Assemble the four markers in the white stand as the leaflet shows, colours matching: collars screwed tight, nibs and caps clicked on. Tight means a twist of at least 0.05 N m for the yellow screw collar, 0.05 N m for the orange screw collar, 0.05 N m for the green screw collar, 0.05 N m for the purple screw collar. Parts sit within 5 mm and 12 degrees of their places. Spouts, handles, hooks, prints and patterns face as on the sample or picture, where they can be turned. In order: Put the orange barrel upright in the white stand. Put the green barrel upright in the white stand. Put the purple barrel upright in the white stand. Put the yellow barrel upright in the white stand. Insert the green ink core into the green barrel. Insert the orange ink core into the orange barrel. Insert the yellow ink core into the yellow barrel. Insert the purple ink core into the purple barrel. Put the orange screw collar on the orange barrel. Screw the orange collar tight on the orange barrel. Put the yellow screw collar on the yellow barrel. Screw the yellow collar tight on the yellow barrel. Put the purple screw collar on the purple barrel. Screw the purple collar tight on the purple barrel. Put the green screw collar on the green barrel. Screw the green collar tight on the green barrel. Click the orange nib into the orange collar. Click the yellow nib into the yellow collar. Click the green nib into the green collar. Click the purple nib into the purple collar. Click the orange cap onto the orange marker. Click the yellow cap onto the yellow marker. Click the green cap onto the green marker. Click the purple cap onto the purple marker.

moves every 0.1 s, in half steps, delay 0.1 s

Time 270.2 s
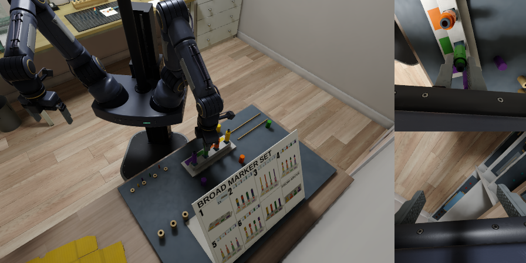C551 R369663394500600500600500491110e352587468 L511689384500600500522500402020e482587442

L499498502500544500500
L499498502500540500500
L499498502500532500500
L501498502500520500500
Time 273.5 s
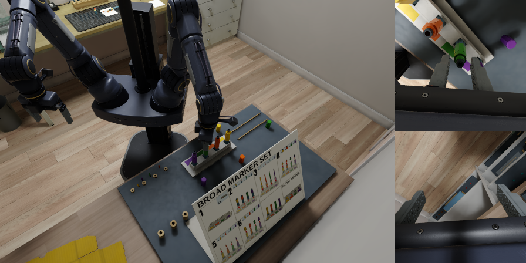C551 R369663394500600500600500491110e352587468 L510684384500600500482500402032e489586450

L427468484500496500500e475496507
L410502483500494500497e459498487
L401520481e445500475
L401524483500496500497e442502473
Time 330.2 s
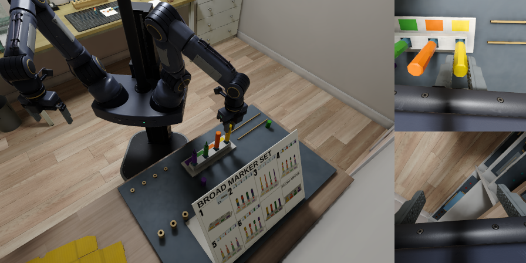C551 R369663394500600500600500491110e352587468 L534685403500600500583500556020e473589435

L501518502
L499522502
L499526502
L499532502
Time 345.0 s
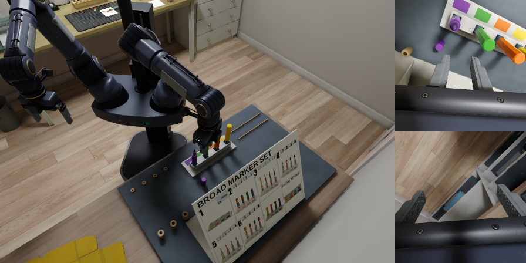C551 R369663393500600500600500491110e352587468 L509677368500600501543499590031e451605416

L497582447498450501500
L498586465498466501500
L499578482498478499500e495546462
L500562492
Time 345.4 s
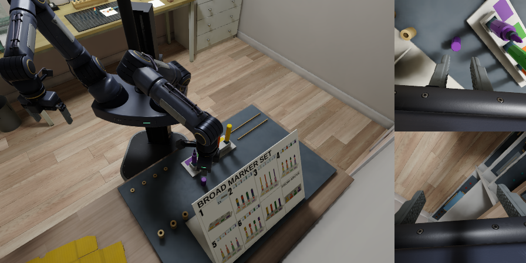C551 R369663394500600500600500491110e352587468 L509695358500600500512500599031e450616405

L501536498500498500500
L501516502500500500500
hold
hold
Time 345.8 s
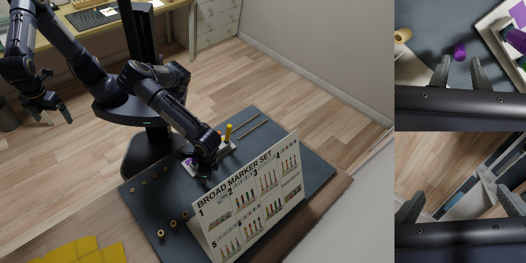C551 R369663394500600500600500491110e352587468 L509702357500600500509500600031e450619403

hold
L498510501500510500500
L498522501500518500500
L499534502500514500500
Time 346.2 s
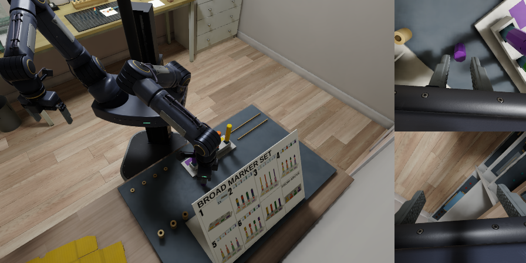C551 R369663394500600500600500491110e352587468 L508703357500600500514500599031e450619403

L499538502500508500500
L499536502
L500526500
hold
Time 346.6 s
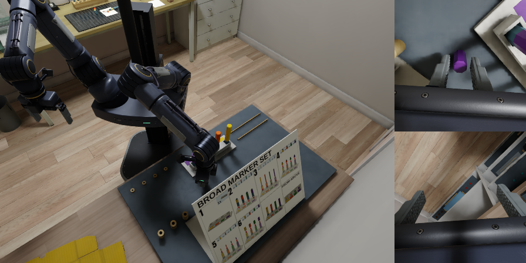C551 R369663394500600500600500491110e352587468 L508711357500600500519499598031e451621401

L501502502
hold
L501498502498500501469
hold
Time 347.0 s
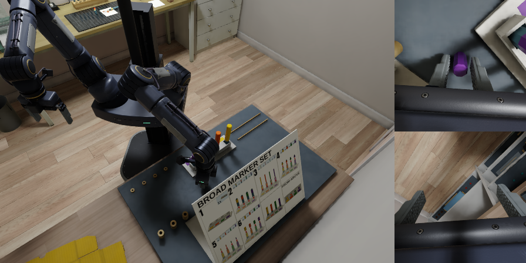C551 R369663394500600500600500491110e352587468 L508712357500600500519500598031e451621401

hold
hold
hold
hold
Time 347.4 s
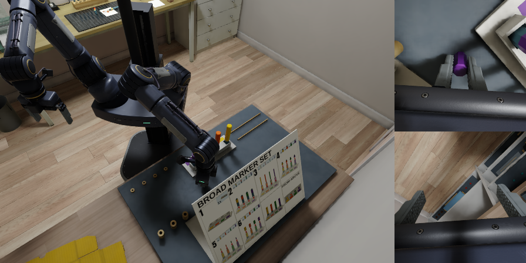C551 R369663394500600500600500491110e352587468 L508712357500600500519500598020e451621401

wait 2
L499478502e495498504
L499452504e493486512
L496426509e492472523
L494408516
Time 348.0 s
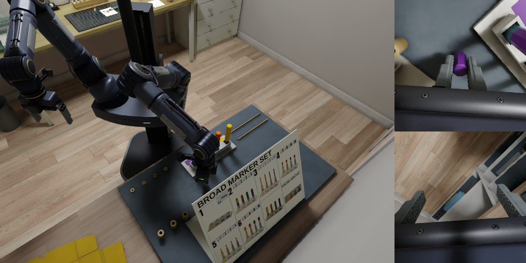C551 R369663394500600500600500491110e352587468 L508703357500600500519500598020e450618403

L486400525
L481402535
L476404547e477458557
L474412553e471464558
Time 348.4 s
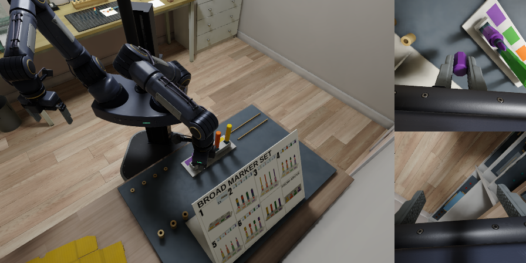C551 R369663394500600500600500491110e352587468 L504682364500600499519501598020e446608415

L471422556
L472436554
L480472539
L492510521
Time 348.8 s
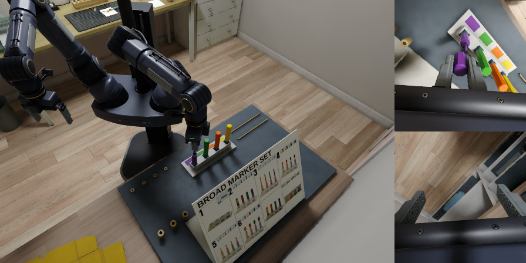C551 R369663394500600500600500491110e352587468 L499670374500600499519501598020e441602427

L498520507
hold
L501500502
L501498502500498500500
hold
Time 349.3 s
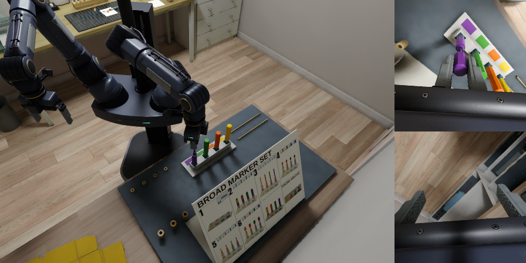C551 R369663394500600500600500491110e352587468 L499673375500600500519500598020e441602427

L501500502500500500500
hold
L501502502
L502506501
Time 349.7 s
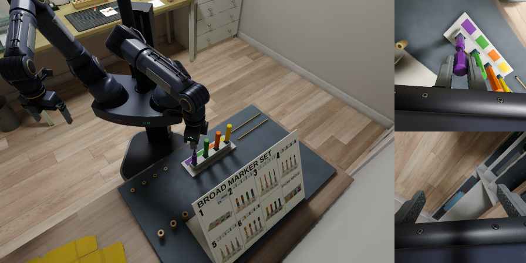C551 R369663394500600500600500491110e352587468 L499673375500600500518500598020e441602426

L502508501
L501508502
L501508502
L501510502
